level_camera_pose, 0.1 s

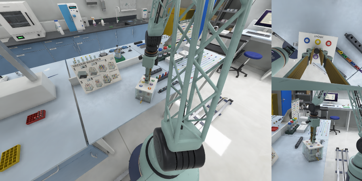R 105 533 609, 0 100 1, 40 -1 92, 25. Base. Head -33 48. Camera 727, 0 74 67, 100 0 0
R526633402500600501540499592025 B500500500 E500500

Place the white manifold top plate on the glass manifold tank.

R526634402500600500540500592040
